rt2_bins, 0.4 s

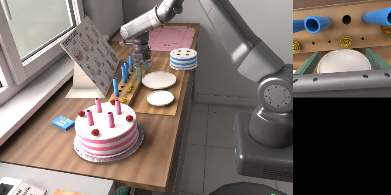R 593 -331 55, 0 0 -100, 1 -100 0, 110. Base. Camera 282 734 612, 23 -81 -53, -97 -24 -6

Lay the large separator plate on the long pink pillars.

0 120 129 107 128 128 128 0 128 128 128
